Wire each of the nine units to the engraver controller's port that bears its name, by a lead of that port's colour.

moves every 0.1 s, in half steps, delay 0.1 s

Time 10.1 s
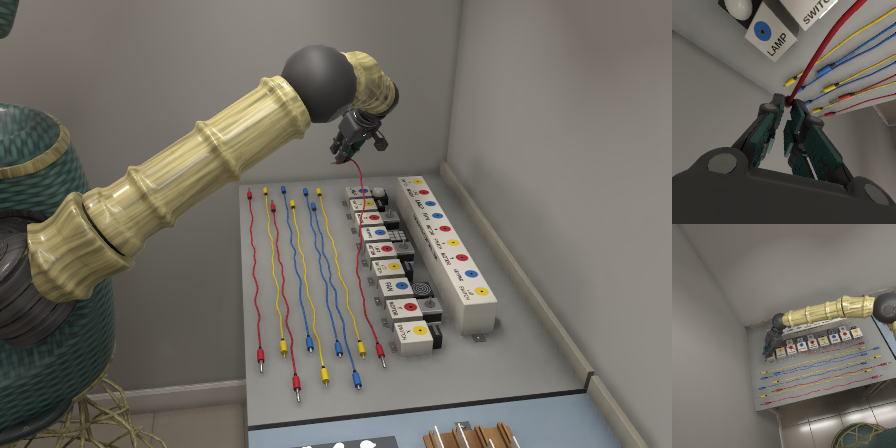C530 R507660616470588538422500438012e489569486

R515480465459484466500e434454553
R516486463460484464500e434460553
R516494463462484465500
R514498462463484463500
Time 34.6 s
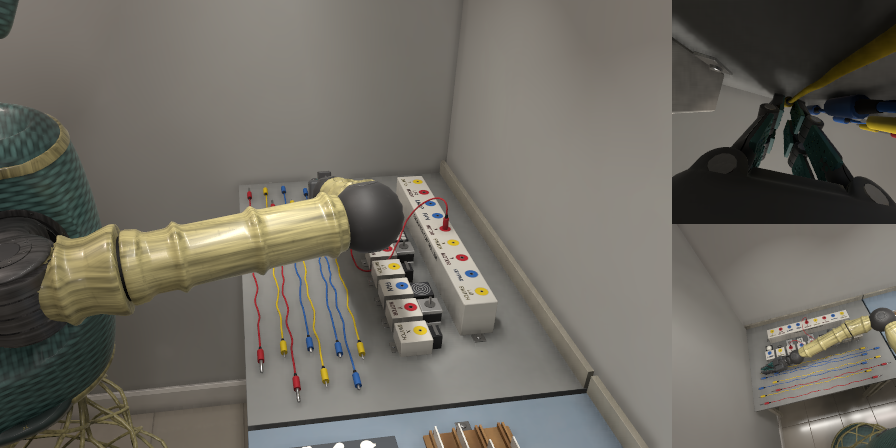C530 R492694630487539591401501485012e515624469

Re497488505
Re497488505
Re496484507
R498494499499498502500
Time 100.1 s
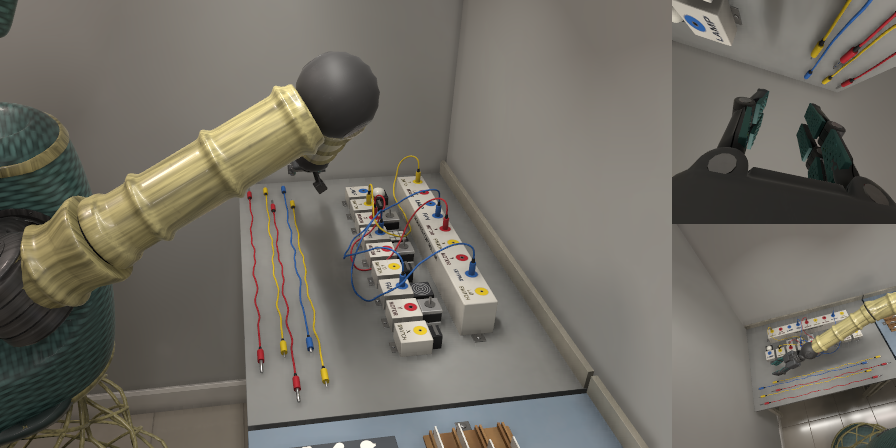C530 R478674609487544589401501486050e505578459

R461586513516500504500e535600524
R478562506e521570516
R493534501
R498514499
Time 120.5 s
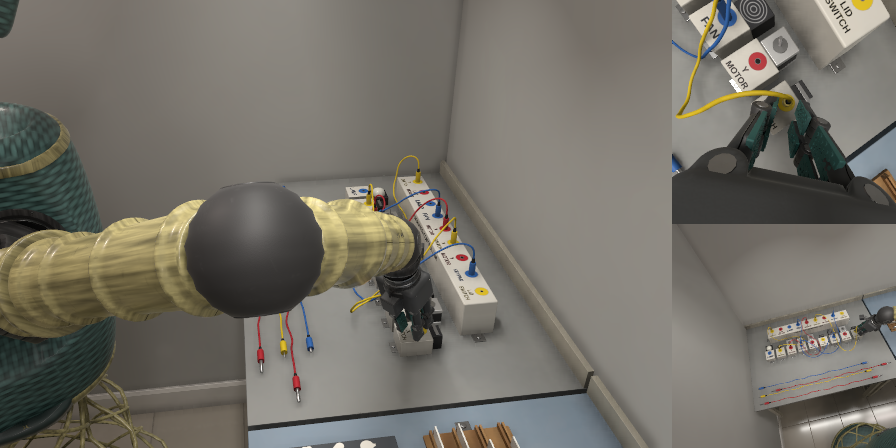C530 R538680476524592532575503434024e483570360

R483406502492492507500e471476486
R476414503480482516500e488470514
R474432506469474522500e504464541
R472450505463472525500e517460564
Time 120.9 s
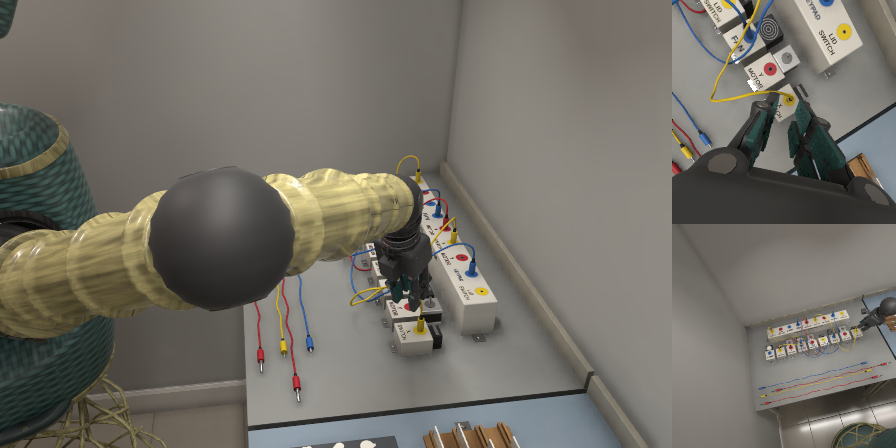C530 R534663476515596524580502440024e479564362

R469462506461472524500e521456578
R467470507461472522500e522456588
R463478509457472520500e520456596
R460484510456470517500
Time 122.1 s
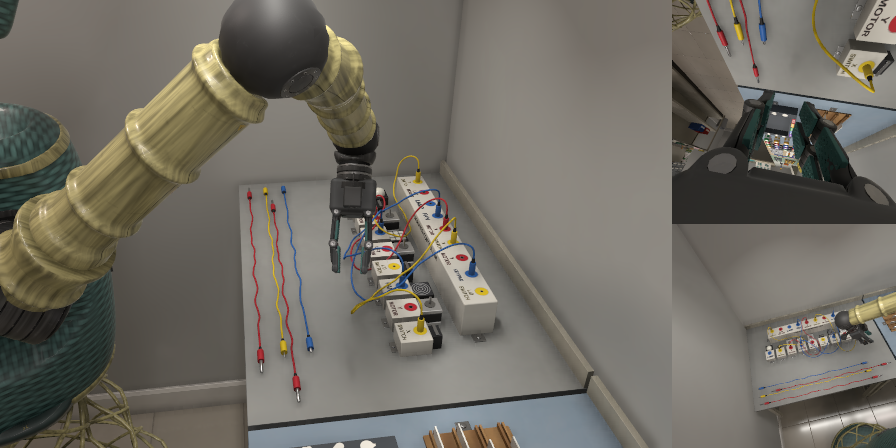C530 R504658482501572431600500501050e485543429

R446550516454478497500e505520652
R445568513453484494500e507542664
R450584511459490496500e513562654
R463592509474496497500e520574621
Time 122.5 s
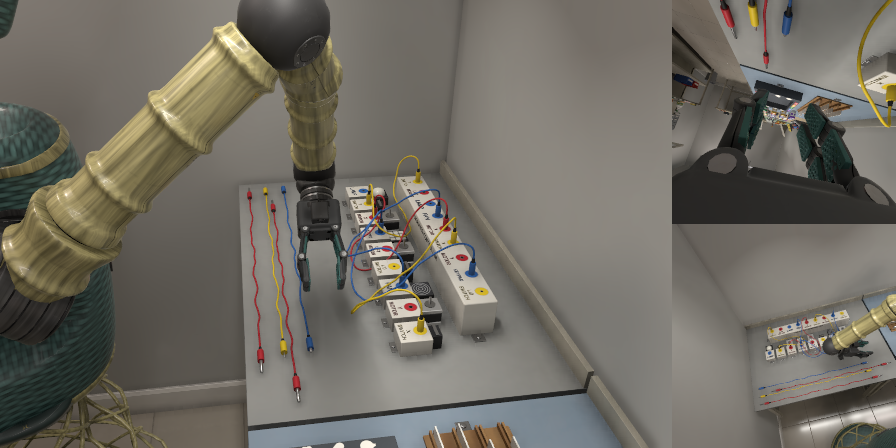C530 R494670484512547413599499513050e486551463

R477582503487500499500e523564579
R489558499e519546540
R496532500500500500500e511524513
hold
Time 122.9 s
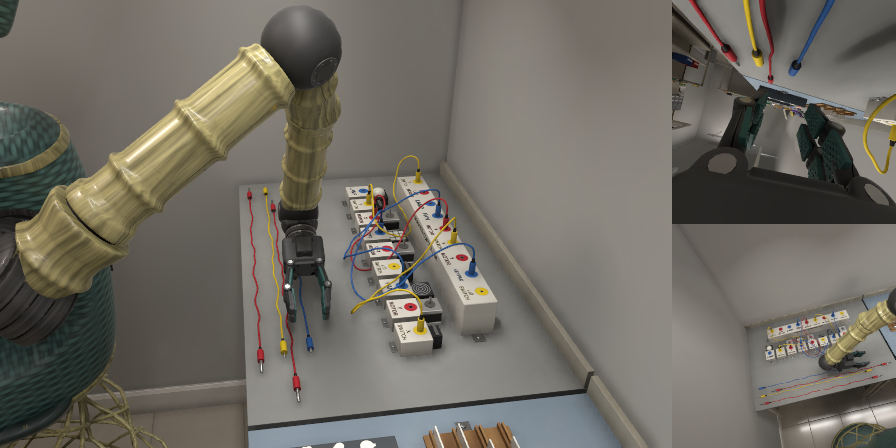C530 R490686485513538409599500514050e490562475

hold
hold
hold
hold
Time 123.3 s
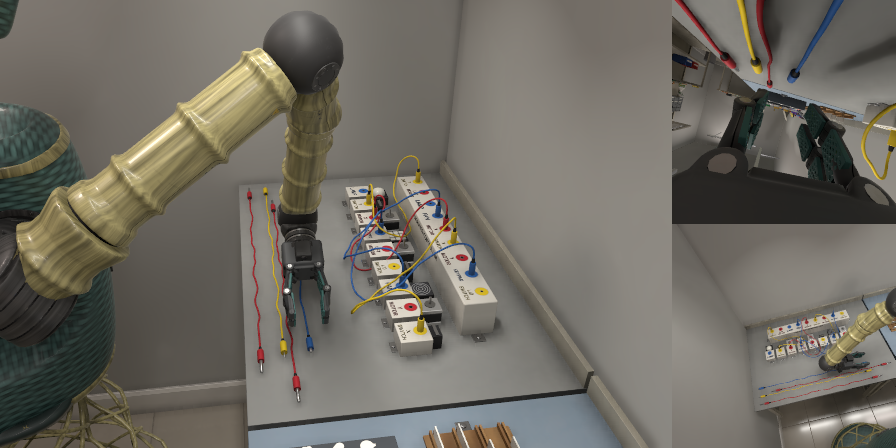C530 R490686485513539409599500514050e490562475

R498510495500500500470
R499520490
R500532491
R501536494
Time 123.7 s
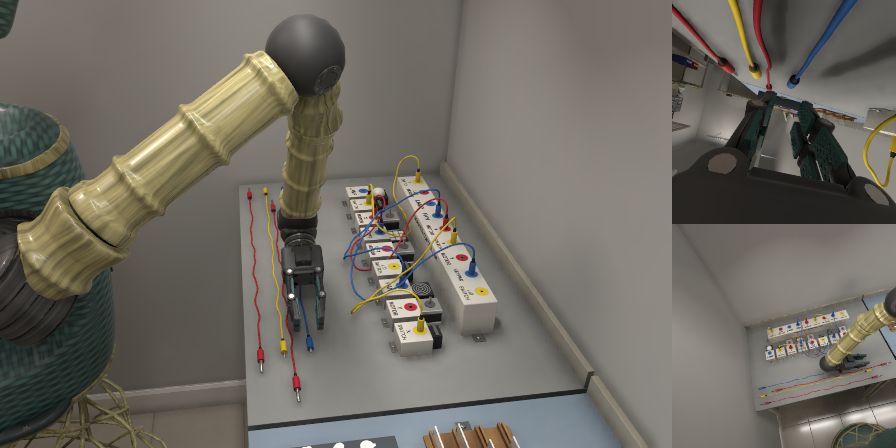C530 R490690484513539409599500514020e491564476

R499530497e512522507
R498518499e511516501
R498512499
R500510500503498499480
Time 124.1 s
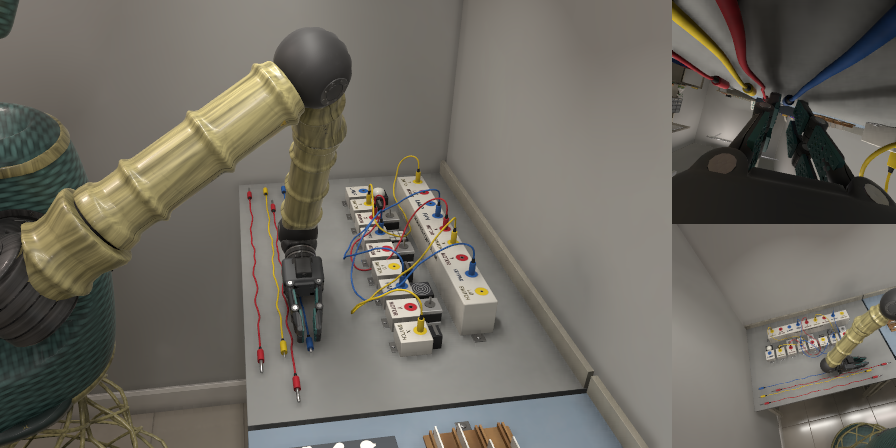C530 R489695483513539409599500514020e493568477

hold
hold
R502506501500500500500
R503504502
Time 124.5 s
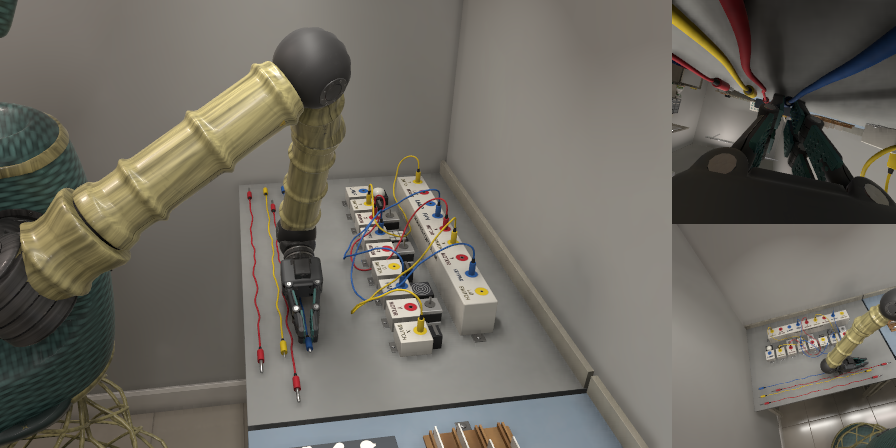C530 R489695483514538409599500515012e493568478

R503492502
R506474506504500500500
R511442513509500500500e487452458
R518420526517502503500e483436436
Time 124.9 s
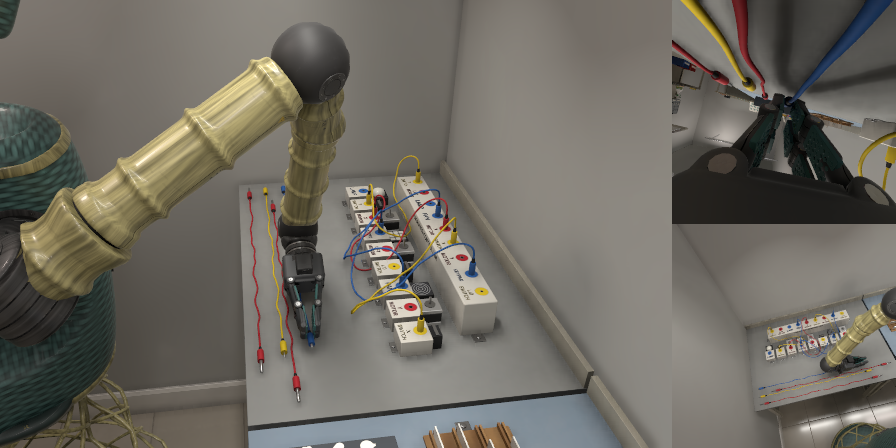C530 R491689485514542410599500515012e491563474

R530412537530504503500e483428408
R540414547541506504500e487436388
R545420555547510506500e494454387
R547428563548516504500e499472399
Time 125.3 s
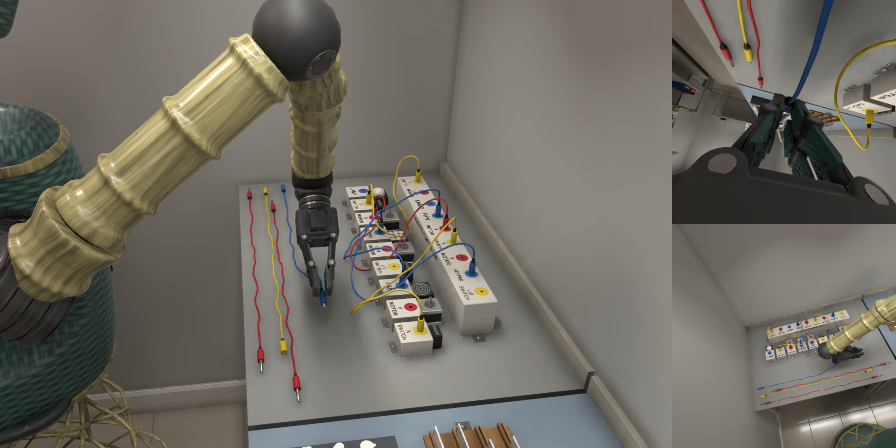C530 R500668496507569428600500509012e489549451

R552436570546520503500e503488417
R556442577546522500500e507500433
R559448583547522498500e510506449
R561454589546522496500e513512464
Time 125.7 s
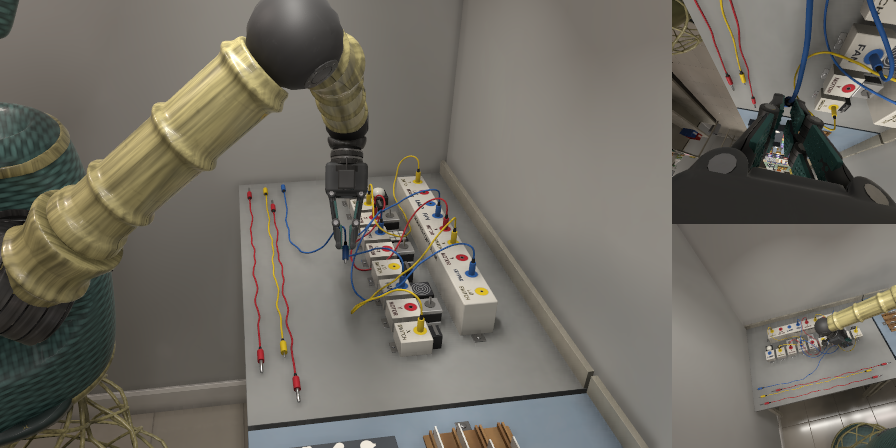C530 R510657511498588452600500495012e490548436

R561462596547522494500e515516477
R564468599548522492500e515518485
R566474603546522491500e517522494
R566482603545522489500e518524501
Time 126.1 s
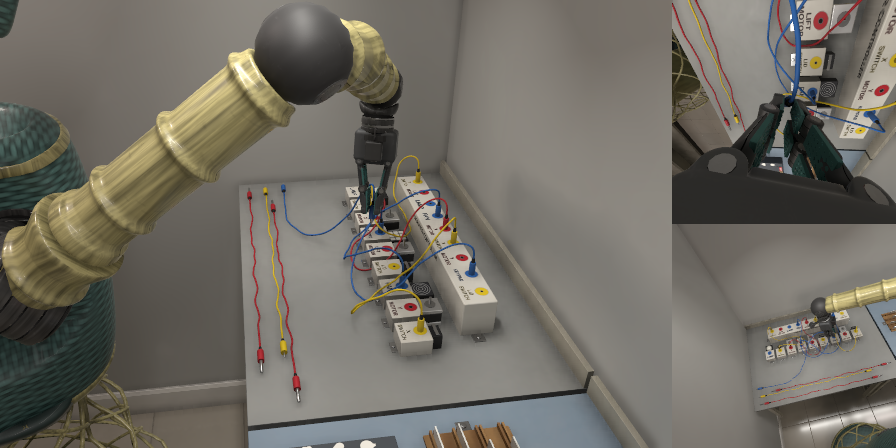C530 R526648535497599489597500476012e493552433

R564492607546522487500e517522507
R564498607545524484500e517522511
R563506604545524481500e514520519
R563516604541524479500e510518531
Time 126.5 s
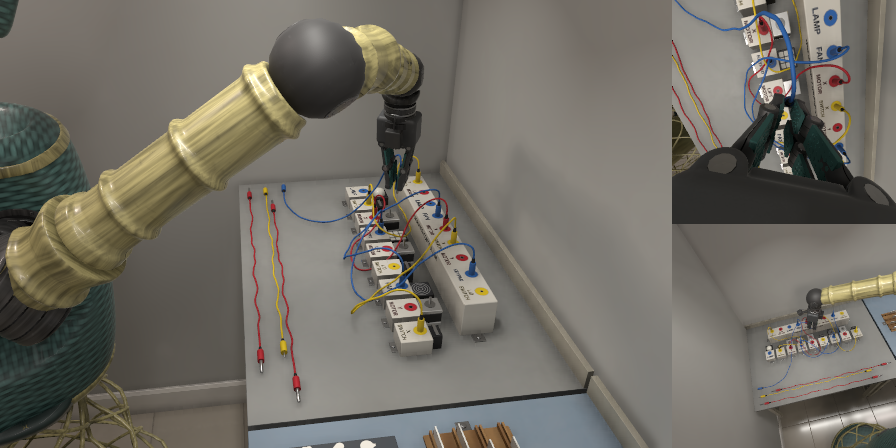C530 R540647558509597520591500460012e497557437

R563526604535524483500e508520555
R563534601526524487500e507524575
R558546589515518490500e510536581
R550556571506512494500e514544578
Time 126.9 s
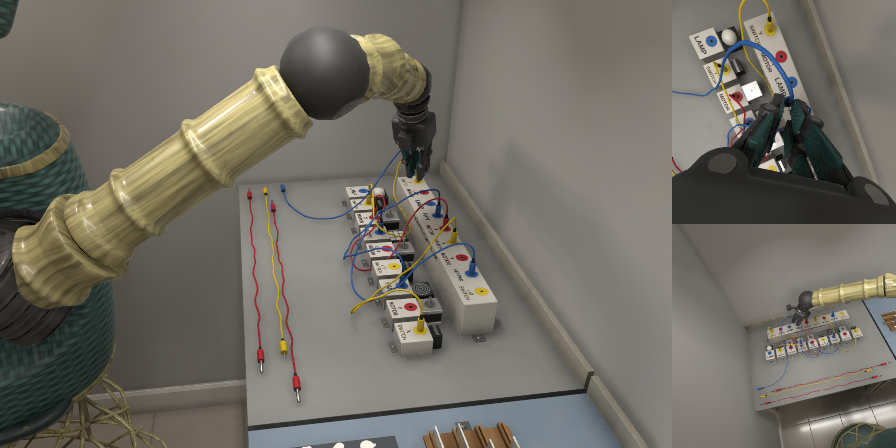C530 R553655578520592533585500447012e499563451

R534552542e511538554
R517540519501502498500e508526527
R504522505
hold
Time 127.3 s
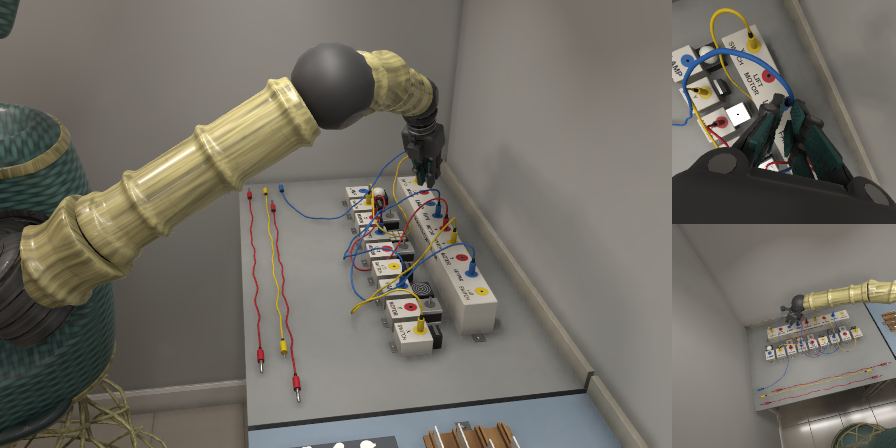C530 R556661582522592533584500445012e500569458

hold
hold
hold
hold
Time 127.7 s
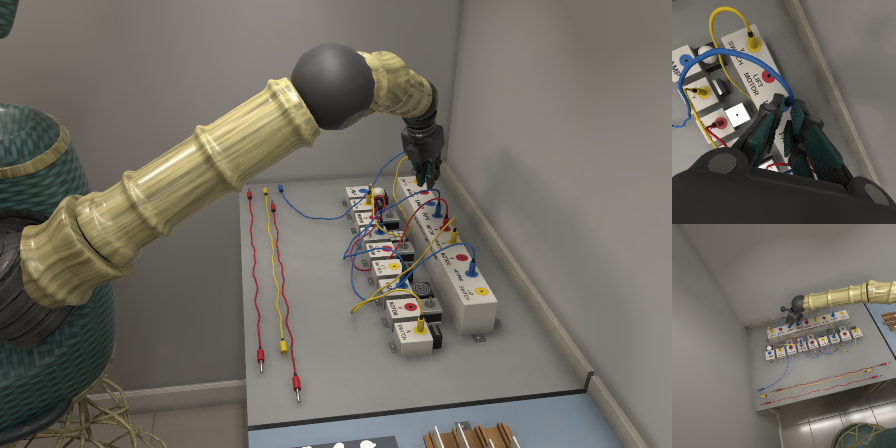C530 R556661582522592533584500445012e500569458

R500502500
hold
hold
hold
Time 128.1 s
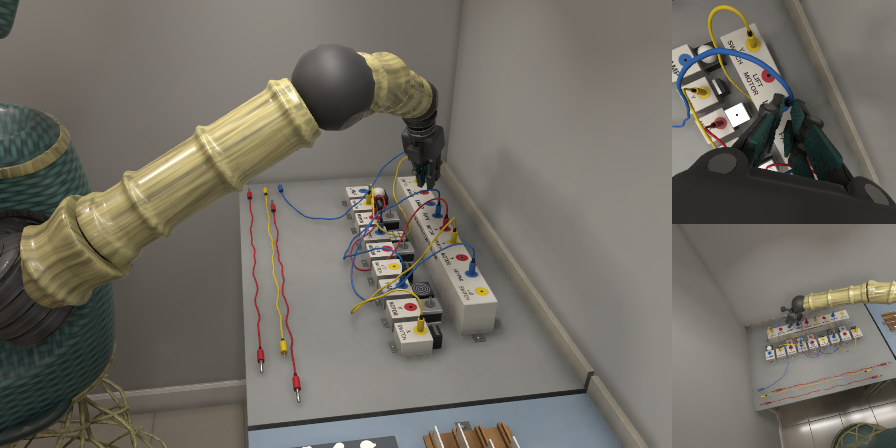C530 R556662582522592533584500445012e501569458

hold
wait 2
R501510498
R499522497502500501500
R499532497
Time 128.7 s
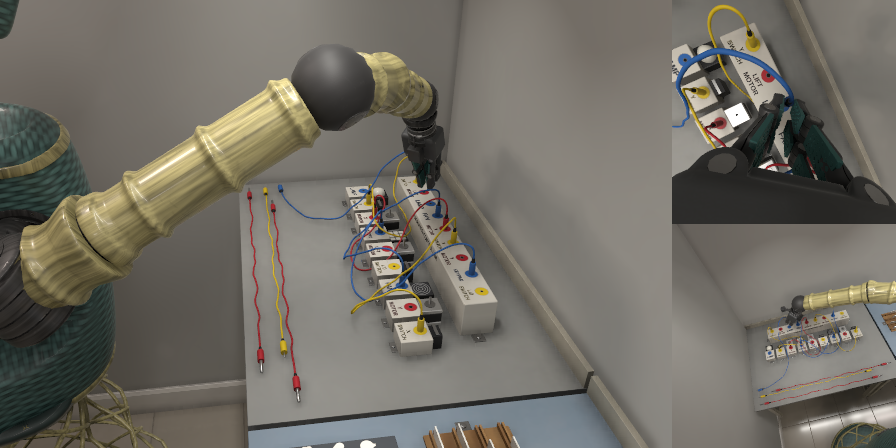C530 R556664582521592533584500445012e501570458

R501534498501500503500
R501532498
R500528500
R498520499
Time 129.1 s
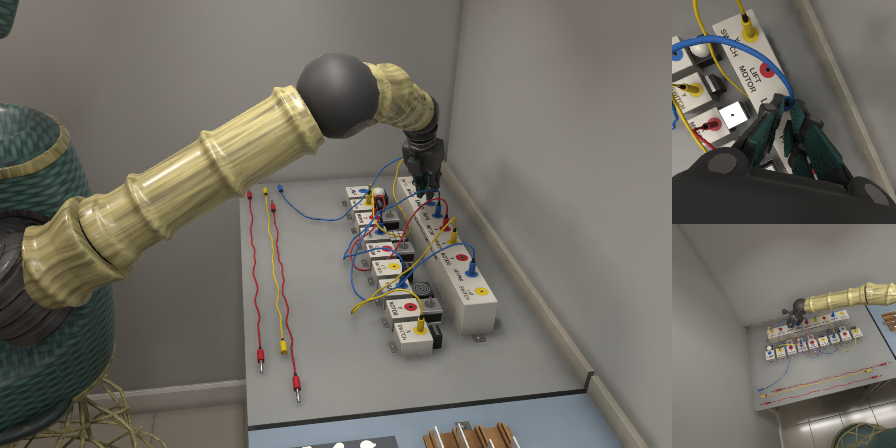C530 R557670582520592534584502445012e502573459

R498514499
R499514502
R499520502e505512503
R500524500e508514502
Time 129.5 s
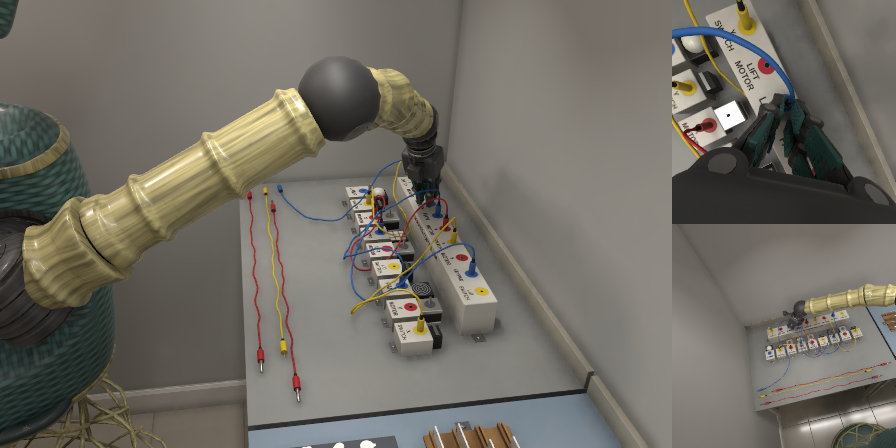C530 R557674582521592534584501445012e503574460

R500528500e506514506
R500528500e505514507
hold
hold
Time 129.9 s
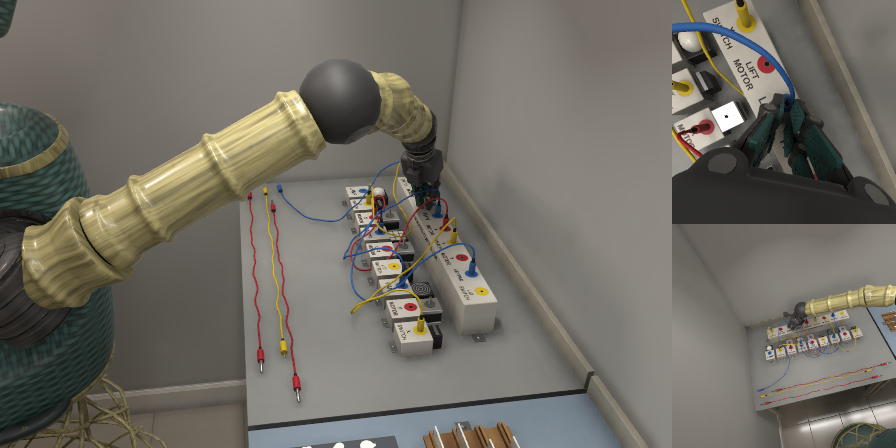C530 R557675582522591535584502445012e503574459

R500516500
R500508500
R500498500
R500496500
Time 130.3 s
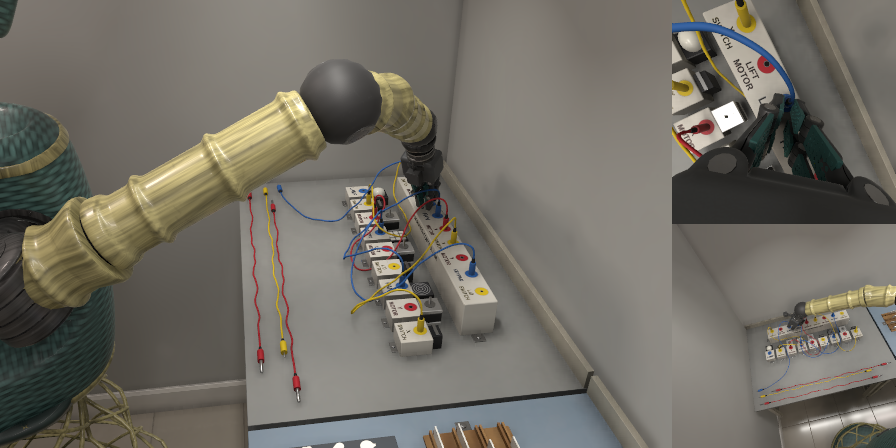C530 R557675582521591535584502445012e503575459

hold
hold
R498498499500502500512
hold
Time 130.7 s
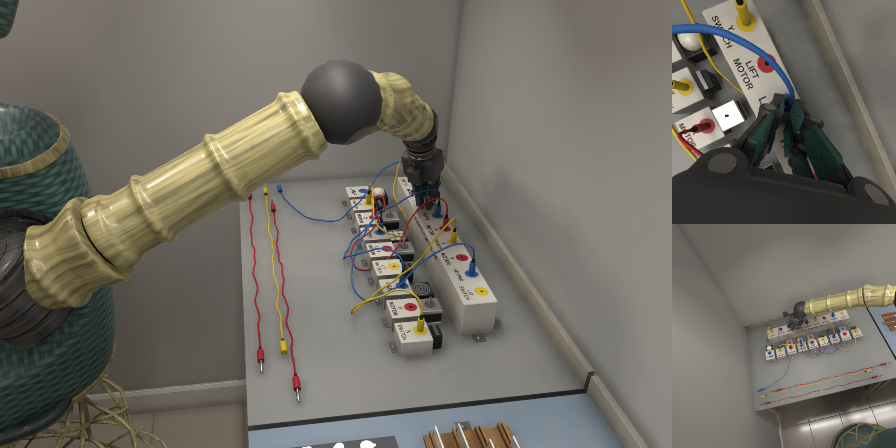C530 R557675581520592533583502445020e503575460

hold
R499498502
R499492502
R499478502
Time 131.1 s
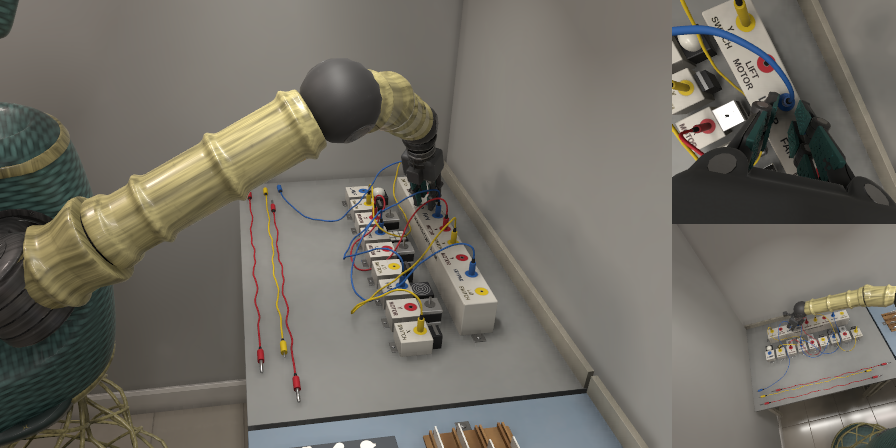C530 R557673582520592533583502444024e503574460

R494452503
R483424509e483466493
R468416516495512504500e471456511
R457430524488530509500e458452547
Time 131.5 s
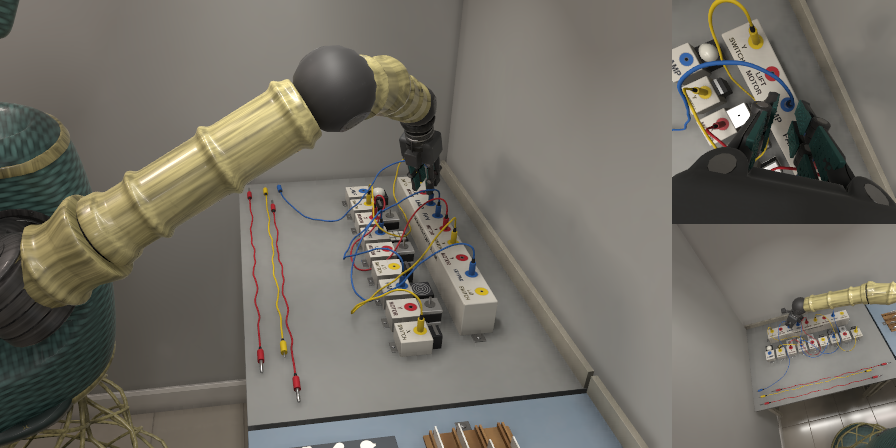C530 R553660583520593532581502442024e499567460

R454450529483540514500e452462570
R458466530482544515500e455476576
R462476527483546518500e464494574
R463480525484546521500
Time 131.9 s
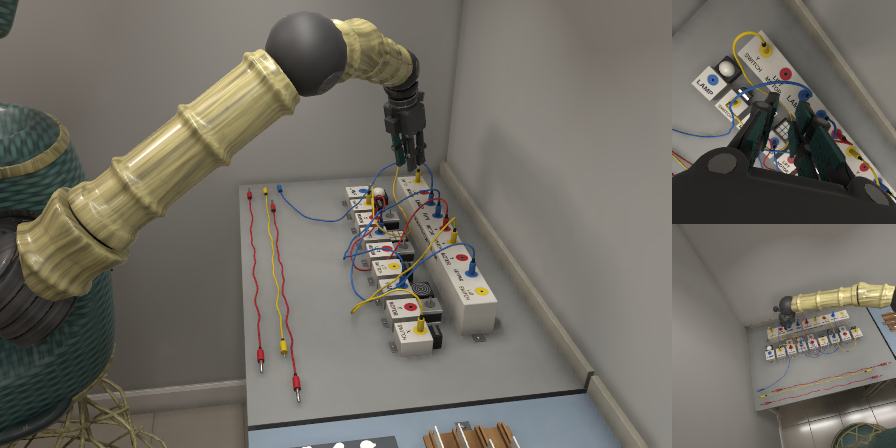C530 R543651590515598512554502416024e490561475

R461484529487544523500
R460486530489544524500
R458488530491544525500
R457490531494544524500
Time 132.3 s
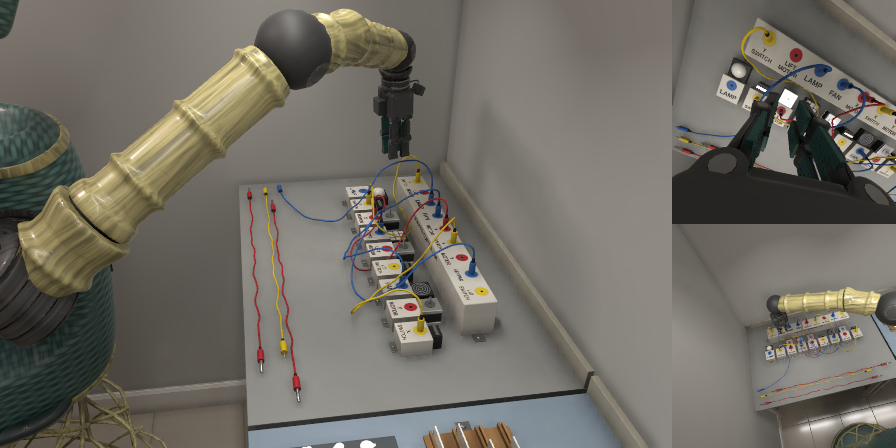C530 R534648596499600502523502403024e485564487

R457492531495544525500e498526536
R455494532497544526500e502528529
R455496532499544527500e503524520
R452498533502544526500e505518512
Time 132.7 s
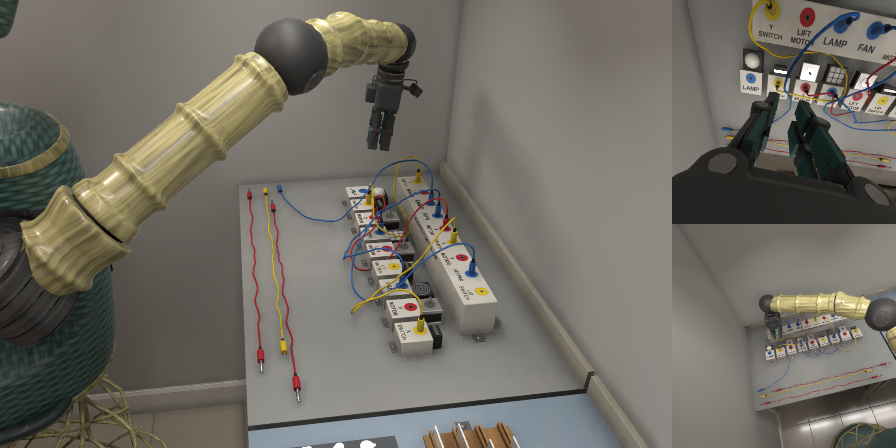C530 R524647603481598503489501401024e484570494

R451500535504544525500
R450502532507544524500
R449506531510544524500
R449506531511544525500
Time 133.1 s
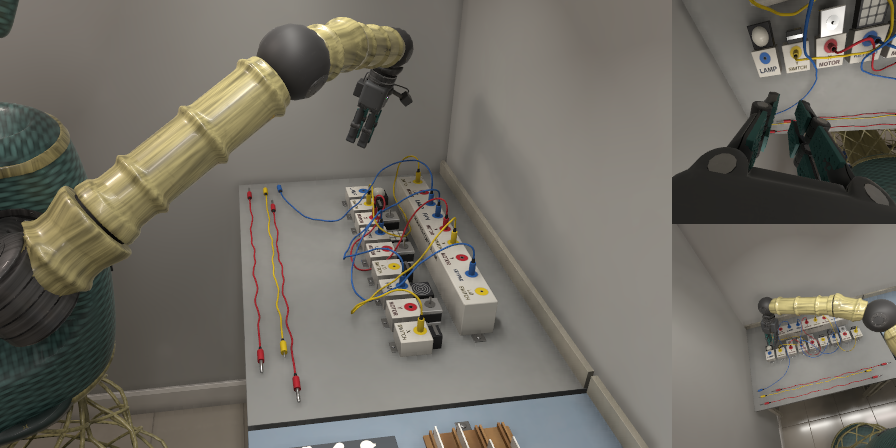C530 R512648610466593517457501410024e485570493

R448508533512544523500
R446510532515544522500e516488463
R445514529519544520500e517486457
R446516527520544518500e513482457
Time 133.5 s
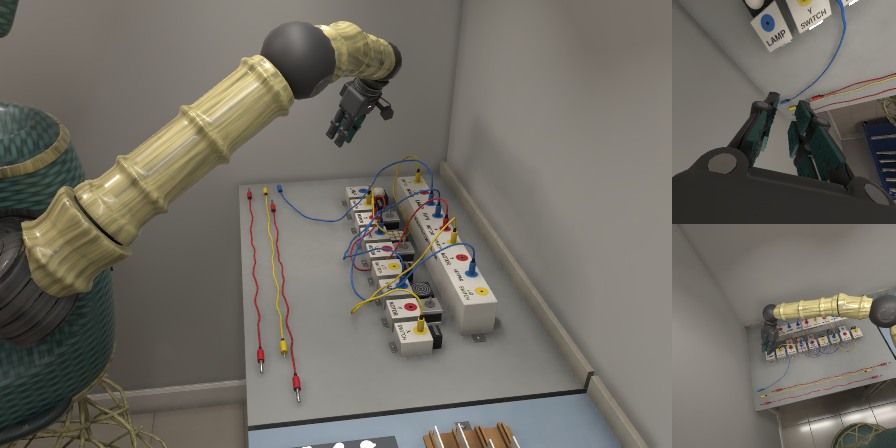C530 R502650616461585536433500426024e488568486

R445518529521544516526e511484460
R442520530522544514500
R444524526524544514500
R443526523525544512500
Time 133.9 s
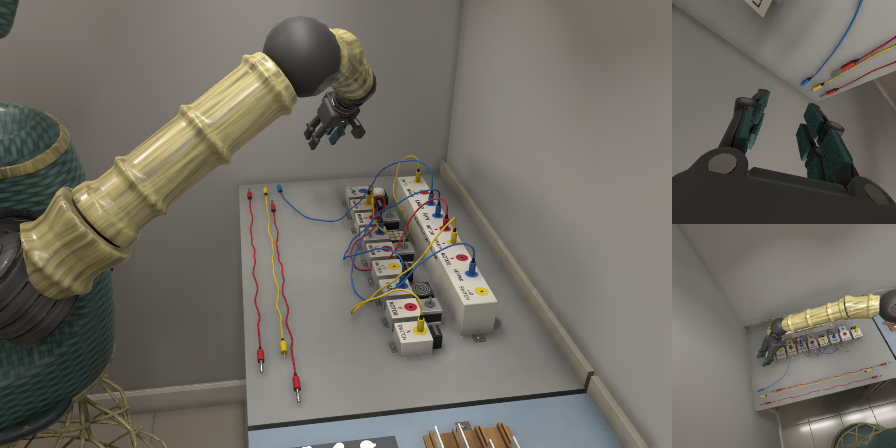C530 R490654623467573560412500452050e490564480

R441534524526542510500
R435542526531540510500
R430554527535534508500
R428568526536524506500e563616503
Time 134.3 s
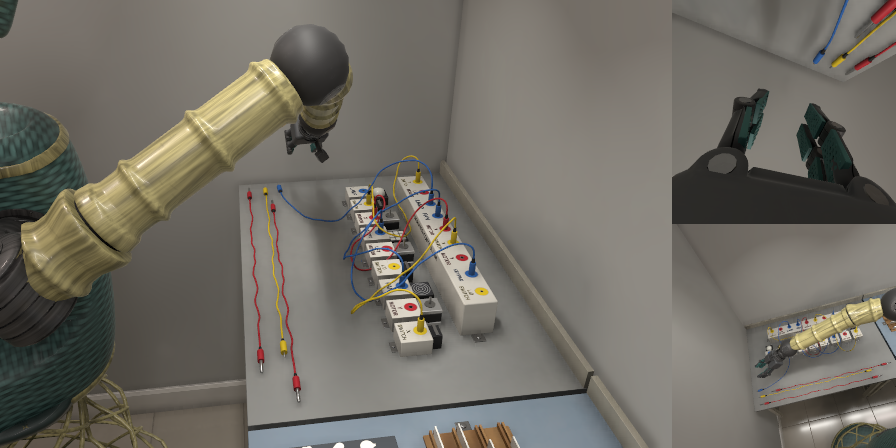C530 R474665629485553584402500482050e495572478

R433580527532514504500e558634514
R443586523524504502500e549640518
R460578514513500501500
R481556505507500499500
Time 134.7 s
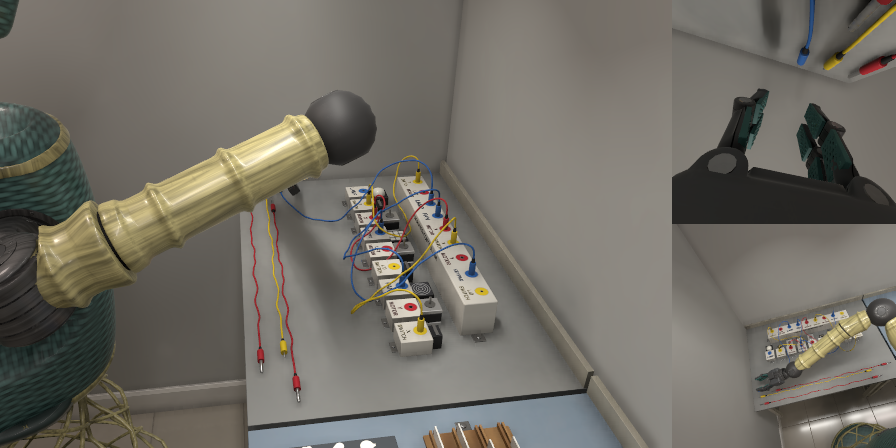C530 R464682633487540591401500486050e505598482

R493532501
R497514501
hold
hold
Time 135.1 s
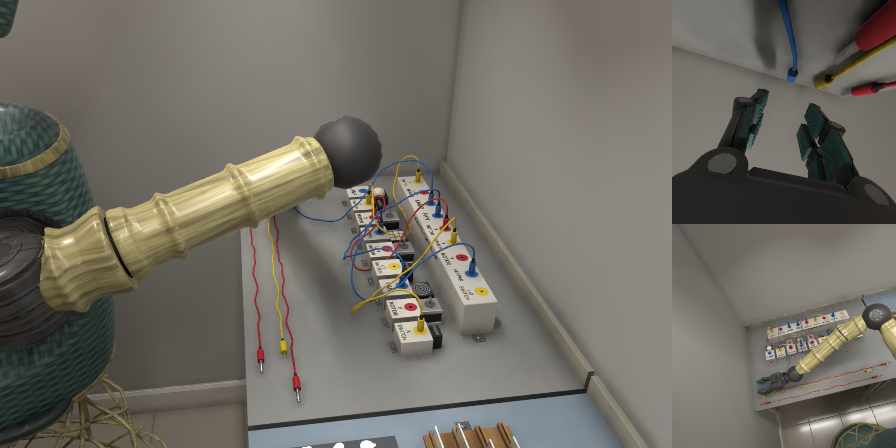C530 R464685634487539591401500486050e506604482

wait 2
R501508503500496500470
R502518508500492500500
R504532509500490500500
R503538506500488500500
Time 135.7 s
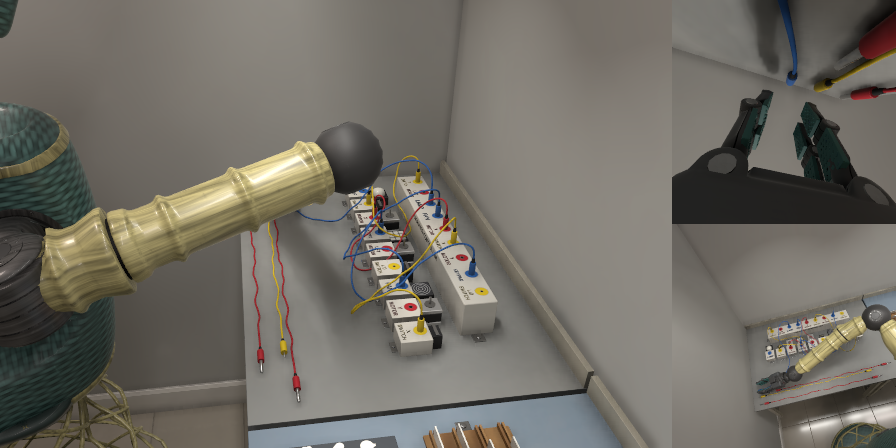C530 R464689635483539590402500481020e508610482

R501532503
R500520500
R498512499
R498510499500500500480
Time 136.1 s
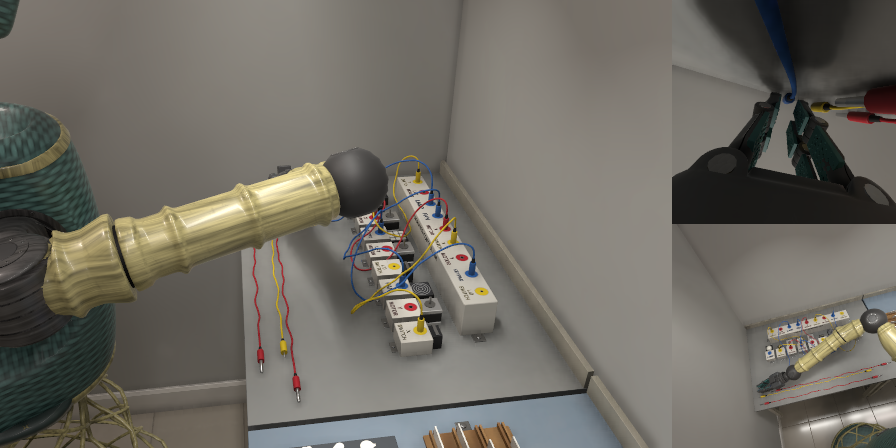C530 R464694635480539590402500478020e509618481

R500506500
hold
hold
hold
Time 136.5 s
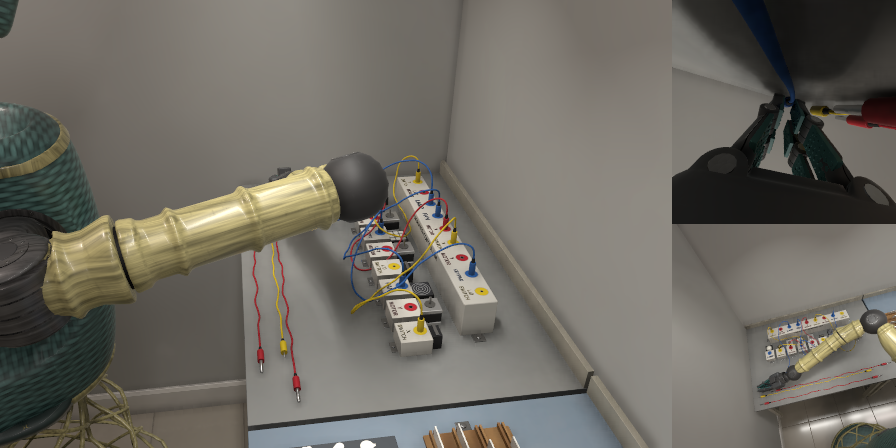C530 R465694635480539590402501478012e509619481

Re497494505
Re493484512
Re491476511
Re490476513
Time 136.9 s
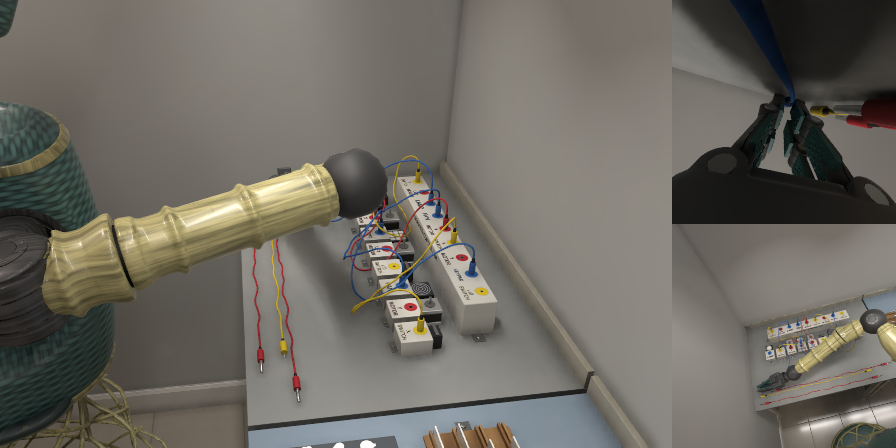C530 R465694635480539590402501478012e508616482

R498500499e492478510
R500488500497496501500e497484501
R500470500499488502500e509502480
R504452500500472500500e528566454
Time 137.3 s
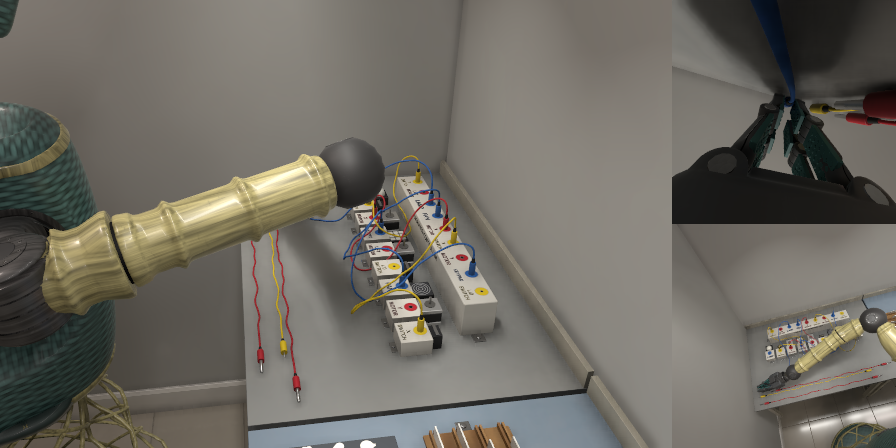C530 R464691636476539589403500474012e508613482

R513446498500458500500e537626438
R525444496500450500500
R531440494497450498500
R532436495487456490500
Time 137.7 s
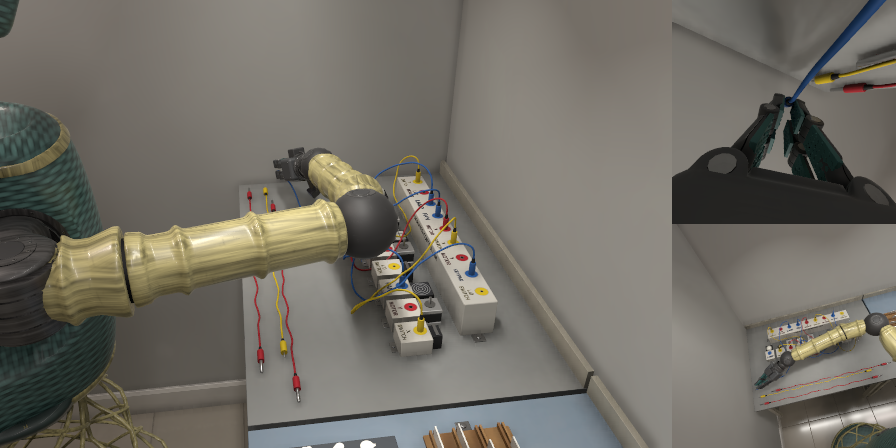C530 R469679635449542575417500444012e513635474

R531432497477466483500
R531436497469478474500e473378549
R533444498462488465500e461362554
R536452497461492462500e449362559
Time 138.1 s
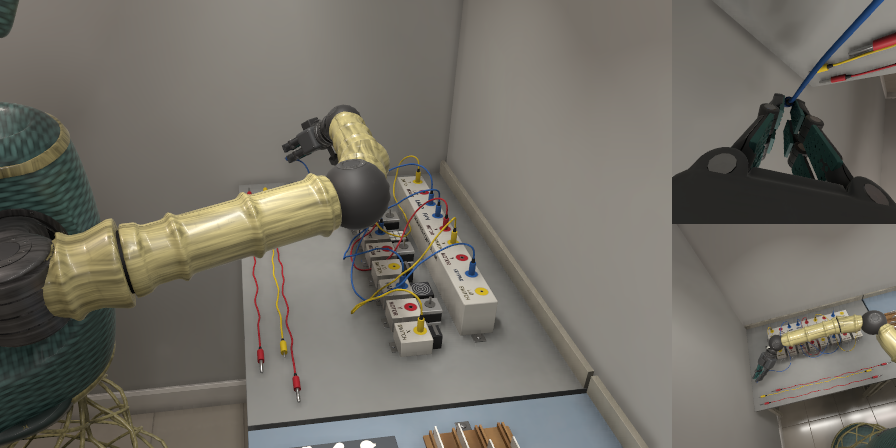C530 R477665634449569551429500429012e508614483

R539458496462492461500e441376561
R540464495462490461500e435400567
R543470492461490460500e430416569
R543478492463492459500e428430568
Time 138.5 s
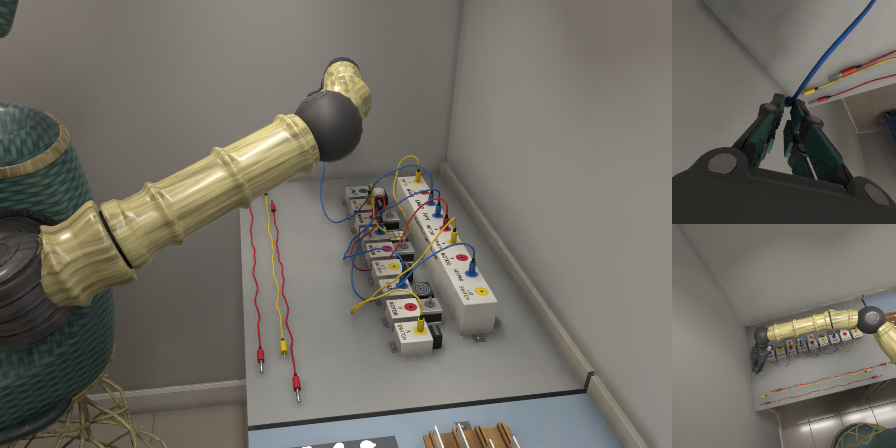C530 R485659632466589529434499425012e495593496

R543482492464492457500e428444568
R547490490464490457500
R547496490467490456500
R547504490467490456500
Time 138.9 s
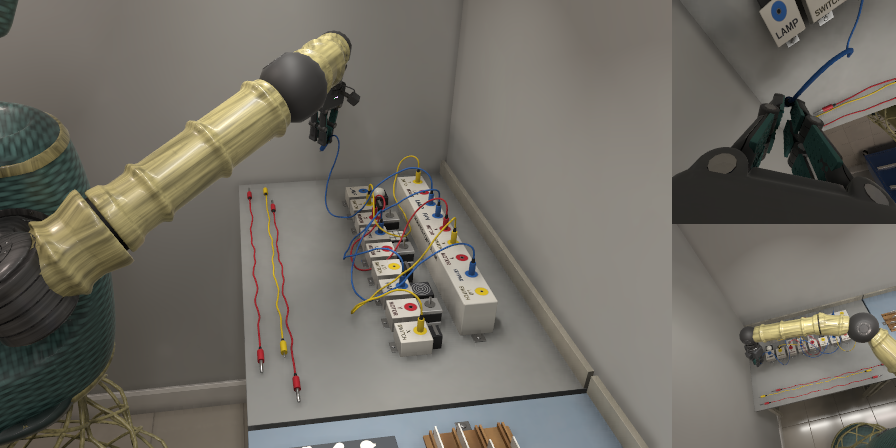C530 R496657630498600501440500420012e480584510

R548510488468492455500
R550520489468490455500e441506557
R555530487472488459500e469528544
R562552487482490471500e498544524
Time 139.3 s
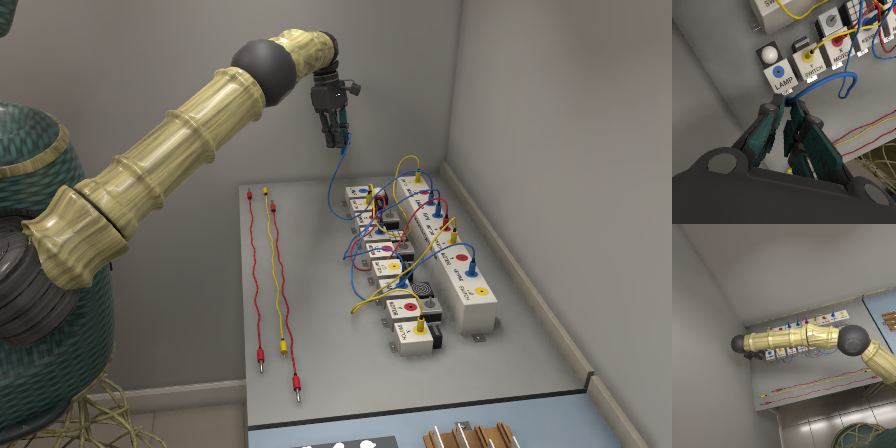C530 R508662627528594481445500416012e470585521

R561564488491492483500e511546513
R541558493495494493500e510536508
R519536499e506524506
R504516500
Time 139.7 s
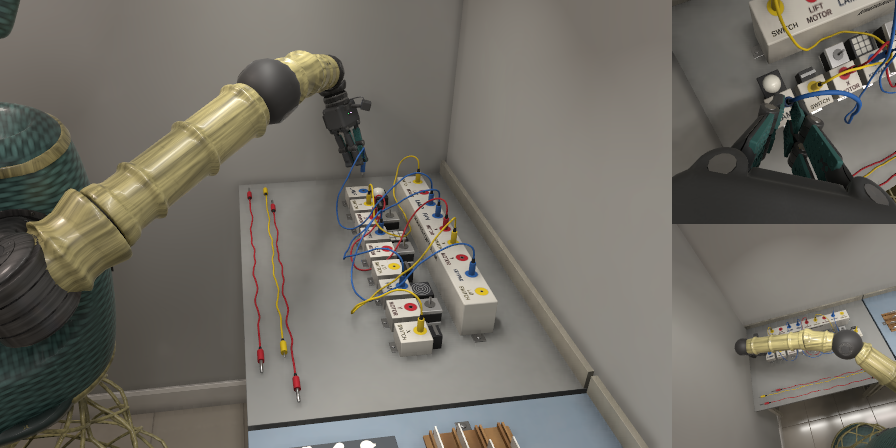C530 R516672626533592479448500415012e471593523

hold
hold
hold
hold
hold
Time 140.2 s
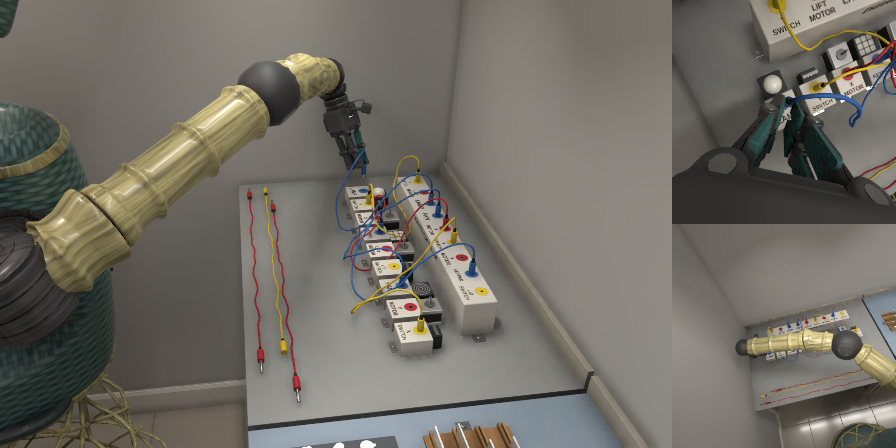C530 R516672626533592479448500415012e472593523

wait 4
R500498500
hold
R500498500
hold
hold
R501514498501500498500
R501528498503500499500
R500538500503500499500
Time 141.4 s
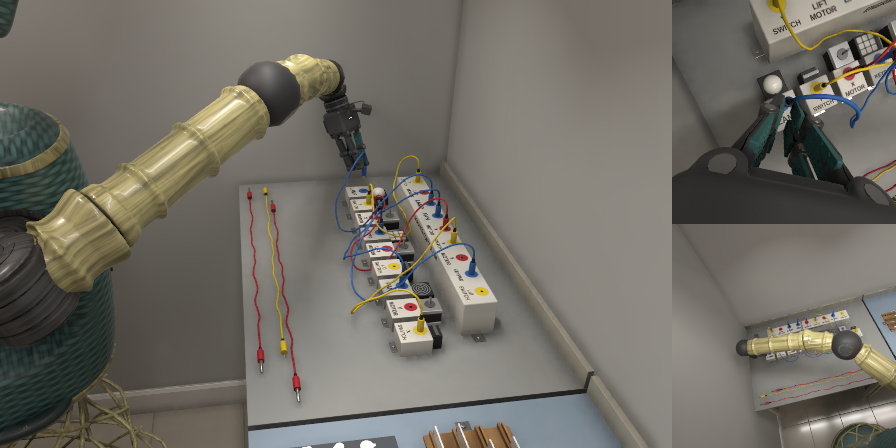C530 R516675626534592480448501415012e472594523

R500540500503500499500
R500534500501500498500
R500522500
R498518499
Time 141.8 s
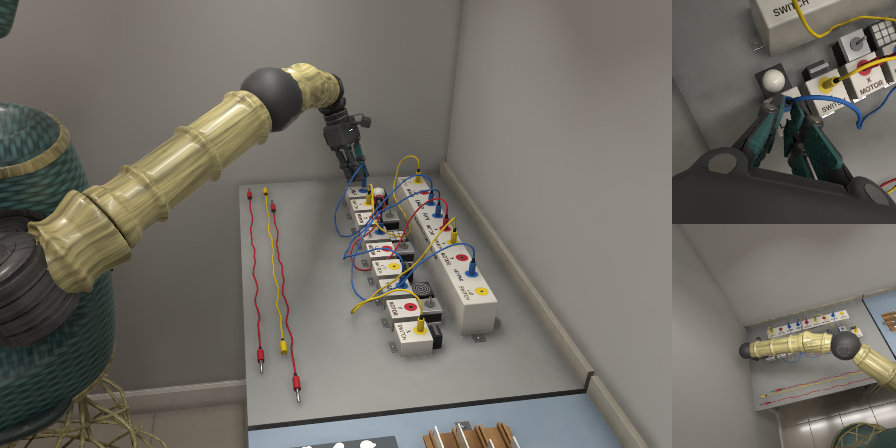C530 R516683626535592481448502415012e472597524

R498520499
R500524500e507518499
R500528500
hold
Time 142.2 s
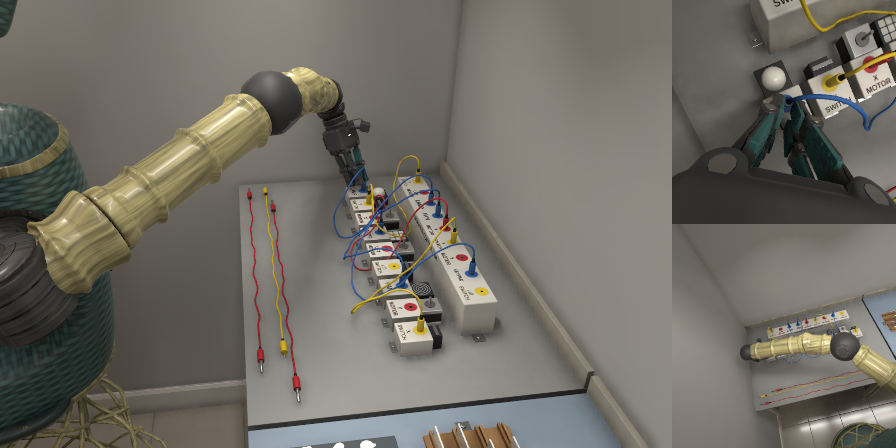C530 R516685626536591481448502415012e473599524

R500518500
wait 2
R500508500
R500498500
R500496500
